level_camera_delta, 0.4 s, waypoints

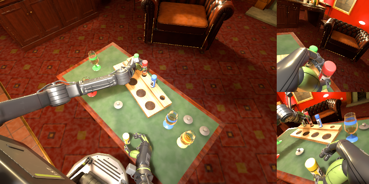R -23 675 159, -60 58 55, 68 0 74, 43, tips 15 18 124, 23 76 125, 6 76 125, -10 40 66, -21 39 60. L 42 657 597, 74 59 33, 39 2 -92, 24, tips 15 -27 124, 23 -67 125, 6 -66 125, -10 -42 56, -22 -42 51. Base. Camera 1578, 1 85 53, 100 -1 0

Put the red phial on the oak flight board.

R482521517501499500498t500500500i500498500m500498500r500500501l500501500 L500518500500500500486t501483495i499507498m499510496r500500500l500500500 B500500500
